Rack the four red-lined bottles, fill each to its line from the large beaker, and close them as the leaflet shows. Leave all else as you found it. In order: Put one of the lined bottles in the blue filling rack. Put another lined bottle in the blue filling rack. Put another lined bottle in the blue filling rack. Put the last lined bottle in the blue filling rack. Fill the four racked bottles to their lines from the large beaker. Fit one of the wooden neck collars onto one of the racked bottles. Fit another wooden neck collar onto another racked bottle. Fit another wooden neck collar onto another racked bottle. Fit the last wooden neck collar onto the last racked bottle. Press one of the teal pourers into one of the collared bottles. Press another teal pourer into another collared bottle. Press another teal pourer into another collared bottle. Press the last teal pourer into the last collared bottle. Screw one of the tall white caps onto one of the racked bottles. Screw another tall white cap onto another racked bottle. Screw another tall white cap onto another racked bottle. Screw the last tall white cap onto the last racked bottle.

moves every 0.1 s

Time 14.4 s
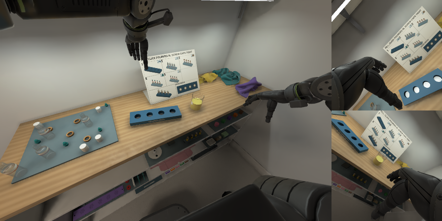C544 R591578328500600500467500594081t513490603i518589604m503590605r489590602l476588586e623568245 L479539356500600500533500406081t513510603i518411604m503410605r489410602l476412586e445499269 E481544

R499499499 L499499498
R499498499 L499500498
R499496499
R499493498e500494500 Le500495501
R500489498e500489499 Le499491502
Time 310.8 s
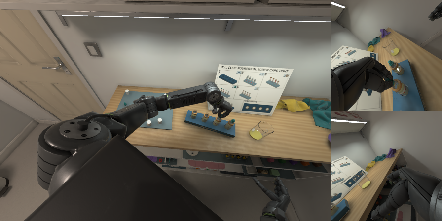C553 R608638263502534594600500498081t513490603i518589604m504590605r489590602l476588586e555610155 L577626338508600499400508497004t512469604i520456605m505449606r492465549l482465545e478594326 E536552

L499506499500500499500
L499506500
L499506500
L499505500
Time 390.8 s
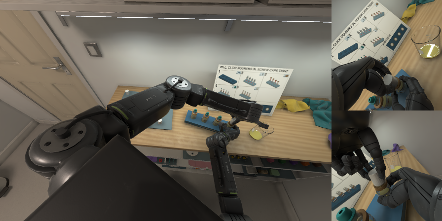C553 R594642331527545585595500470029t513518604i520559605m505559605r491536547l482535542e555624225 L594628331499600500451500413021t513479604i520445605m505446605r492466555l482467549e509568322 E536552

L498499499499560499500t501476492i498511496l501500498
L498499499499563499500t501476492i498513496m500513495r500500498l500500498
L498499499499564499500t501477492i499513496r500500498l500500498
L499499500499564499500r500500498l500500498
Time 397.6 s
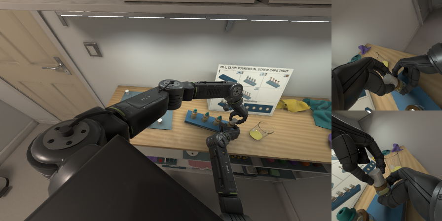C553 R594641330527545585595500470028t513518604i520559605m505559605r491536547l482535542e555624225 L594628331499600500409499541021t513478605i521444606m506444605r491465547l482465543e504572324 E536552

L498499499501455500500t501501500
L498499498500444500500t501502500i499498500m500498500e482486516
L498499497499438499500t501502500i499498500m500498500
L499499496499434498500t500505500i500495500m500495500r500500501l500500501
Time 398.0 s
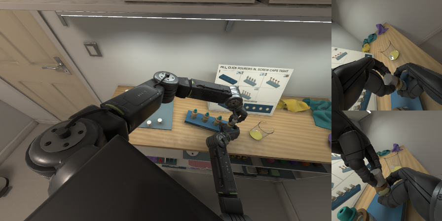C553 R594641330527545585595500470028t513518604i520559605m505559605r491536547l482535542e555624225 L594628331497600500401497486026t514480605i520441606m506442605r491465547l482465543e499568329 E536552

L501498498500430498500t500504500r500500503
L502498499501428498500t499502500i500498500r500501503l500502504
L502498500502426499500r500501505l500501503e537501472
L501498500502435499500l501502503
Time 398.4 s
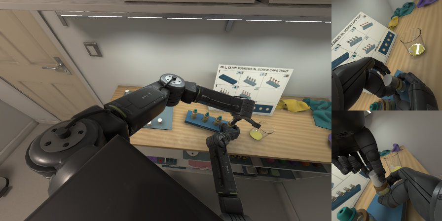C553 R594641330527545585595500470028t513518604i520559605m505559605r491536547l482535542e555624225 L594628331499600498437498423032t513483605i520438606m506438605r491466552l481467547e504568325 E536552

L500498499502451500500r500501504l501501503
L499498498502469500500
Lr500500502
Rt501529490m499487496 L498500499l500500501
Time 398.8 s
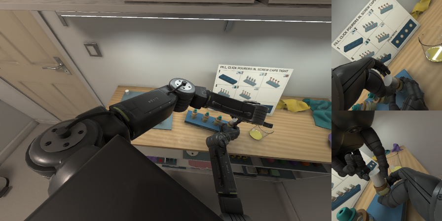C553 R594641331527545585595500470028t513518604i520559605m505559605r491536547l482535542e555624225 L594628331500600500466500406032t513483605i520438606m506438605r491466555l482468549e512569319 E536552

L498500499500497500500
hold
hold
Lt500499500i500502500m500501500
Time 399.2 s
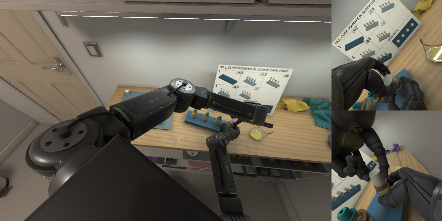C553 R594641331527545585595500470028t513518604i519559605m505559605r491536547l482535542e555624225 L594628331500600500468500405032t513483605i520438606m506438605r491466555l482468550e512569319 E536552

L499499500500501500500t500495500i500506500m500506500
L499499500500502500500t500495500i500506500
L500499499500503500500t500495500i500506500m500506500
L500499499500503500500t500501500i500507500m500506500
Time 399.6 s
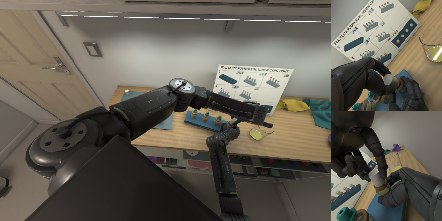C553 R594641331527545585595500470028t513518604i519559605m505559605r491536547l482535542e555624225 L594628331500600500467500406023t513480605i520444606m506444606r491466555l482468550e512569319 E536552

L500499499500503500500t500499500i500502500m500501500
L499499499500506500500t501486497i499506498m499505498r500500499l500499499
L499500499500520500500t503473491i498511496m499509495r500500497l501499498
L499500499500536500500t504467486i498516494m499514493e478495520
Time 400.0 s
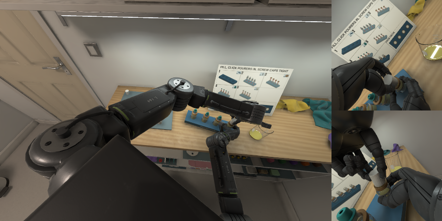C553 R594641331527545585595500470028t513518604i519559605m505559605r491536547l482535542e555624225 L594628331500600500456500410019t513478604i520445606m505446605r491466554l482467548e510569320 E536552

L499499499500550500500l501500498
L498499499500556500500t502469487i497518493m500515493r500500498l500500498
L498499499500559499500r500500498
L499499500499558499500r500500498l500500498
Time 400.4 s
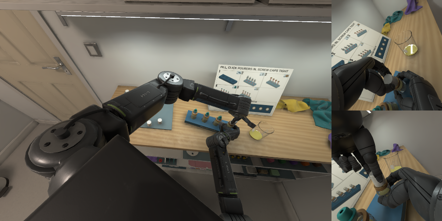C553 R594641330527545585595500470028t513518604i519559605m505559605r491536547l482535542e555624225 L594628331498600500414499449019t514477605i520445606m506446605r491466551l482467546e502567327 E536552

L500499500499549498500e486498509
L500499500500537498500r500500498l500499498
L500499500500527498500
L500499500500522499500t500472488i498516494m499513494r500499498l500499498
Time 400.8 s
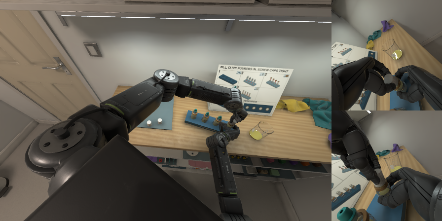C553 R594641330527545585595500470028t513518604i519559605m505559605r491536547l482535542e555624225 L594629331499600500401499487019t516478605i520445606m506447605r491466549l482466544e499567329 E536552

L500499499499521499500t499470487i498517493r500499498
L500499499499520499500t498469486i498518493m499514494l500499499
L499498498500520499500r500499499
L499499498500519500500t497470487
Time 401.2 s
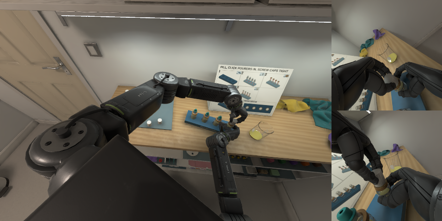C553 R594641330527545585595500470028t513518604i519559605m505559605r491536547l482535542e555624225 L594628331500600500400500507018t517477604i521445606m506447605r492465547l481465543e499569329 E536552

L499499498500516500500
L499499499500513500500
Rt499529490 L499499498500510500500t495470486r500499499
L499499498500508500500
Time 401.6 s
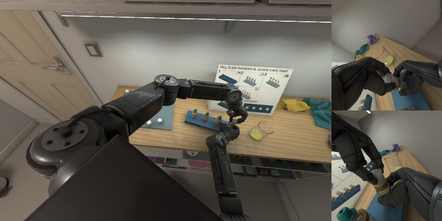C553 R594641330527545585595500470028t513518604i519559605m505559605r491536547l482535542e555624225 L594629331500600500402500520018t518477604i521445606m506447605r492464547l481465543e500570328 E536552

L499499498500507500500
L499499499500507500500t493470487
L499499499500507500500
L499499499500507500500
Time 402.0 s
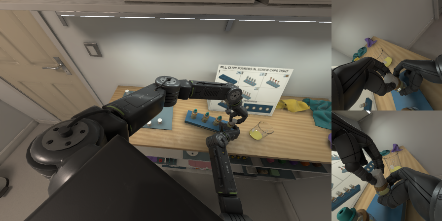C553 R594641330527545585595500469029t513518604i519559605m505559605r491536547l482535542e555624225 L594629331500600500404500527018t517477604i521445606m506447605r492464547l481465543e501571327 E536552

L499499498500507500500
L499499498500508500500
R500499499500500500500 L499499499500499500500
Lt492470487
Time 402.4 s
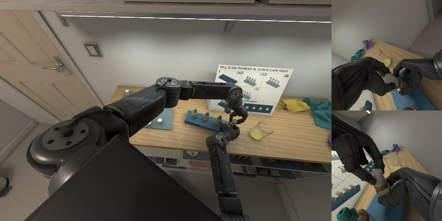C553 R594641330528545585595500469029t513518604i519558605m504559605r491536547l482535542e555624225 L594629331500600500405500531018t517477604i521445606m506447605r492464547l481465543e502572326 E536552

hold
hold
hold
R499499499t499524493i499489497m500490497 Lt496475490i497514495m499511495
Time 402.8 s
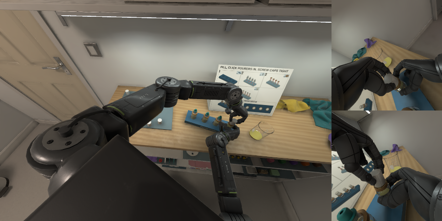C553 R594641330528545585595500469029t513517605i519558605m504559605r491536547l482535542e555624226 L594629331500600500404500528018t516477604i521445606m506447605r492464547l481465543e501571326 E536552

R499499498t499510498i500496499m500496499 L499498498t497490497i499506498m500504498
R499498497t500499500i500501500m500501500 L499497498t500501500i501500500m500499500
R498497495t500499500i500501500 L499494499i501499500
R497495491t500499500i500502500m500502500 L499487499t499501500i500498500m500498500
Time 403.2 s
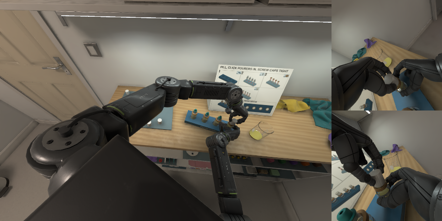C553 R594641330527545585595500469033t513515605i519561605m504560605r491536547l482535542e554624225 L594628331500600500404500529022t517479604i521443606m505445606r492464547l481465543e501571326 E536552

R495492485t500499500i500502500m500502500 L499478499t499502500i500498500m500497500
R492485476500499500500t500495499i500505500m500505500r500500501l500500501 L499463499t499504500i500496500m500494500r500500501l500500501
R489477470500498500500t500492499i500509500m500509500r500500503l500499503 L496452499t498509500i499492500m500490500r500501503l501502502
R482471473500496500500t499494500i500507500m501507500r500499503l501497503 L481449501t497507500r500503504l501503503e479473518
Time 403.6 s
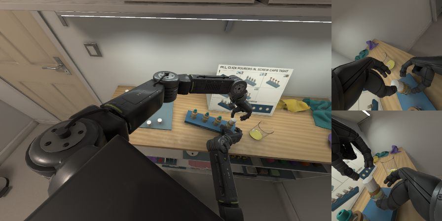C553 R591636323526546585596500470046t513509604i519568605m504567605r491536549l481535544e553625219 L594617331500600500404500529036t515485605i521437606m506437606r492465549l482466544e500567328 E536552

R474471481501493500500t499498500r500498505l500499503 L463455503t497504500r500501504l500501503
R464485496501491499500r500500503l501498503e494502490 L445469506l500500503
R457502509501490499500t500501500r500500503e492501500 L435483507r500500502l500500502
R464517523500491499500l501499502 L435493507r500500502
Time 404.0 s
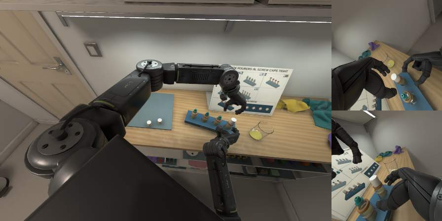C553 R581633322519545587598500479048t513508604i519570605m505569605r491535553l482532548e552627214 L579608333500600501404500529041t513488605i520434606m506434606r492466552l482467548e486561337 E536552

R476523533500493500500r500500502 L442498506l500500501
R489522536500495500500l500500501e506493531 L454500504r500500502l501500501
R498519533e514491532 L466500503l501500501
R502514526r500500501l500501501e514492527 L479500501r500500502l500500501
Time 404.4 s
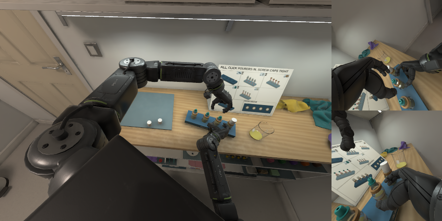C553 R577639332515545588599499484048t513509604i519570605m505569605r491535554l482532549e552625222 L565607335500600500404500529041t513488605i520434606m506434606r492466554l482467549e471561340 E536552

R504509518e510493520 Ll500500501
R503505510r500499501 Ll500500501
hold
hold
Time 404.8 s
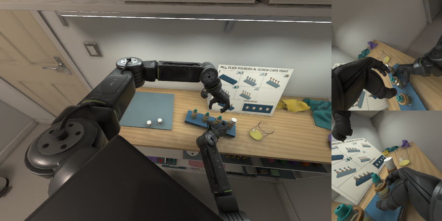C553 R578641336514545588599500484048t513509604i519570605m505569605r491534556l482533550e554623226 L563607335500600500404500529041t513488605i520434606m506434606r492466555l482467550e468560341 E536552

hold
hold
hold
hold
